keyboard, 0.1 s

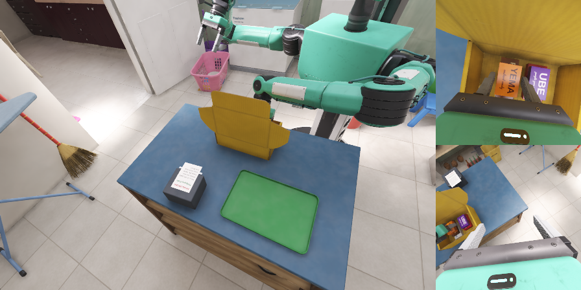R -101 396 915, -48 79 -38, -62 0 78, 110. L 82 643 575, -20 91 -37, -89 0 46, 59. Base. Camera 1508, -10 77 64, 99 12 0

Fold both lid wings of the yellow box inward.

R> a4 f2 s8 q3 x4 L> d1 r14 w2 e1 z5
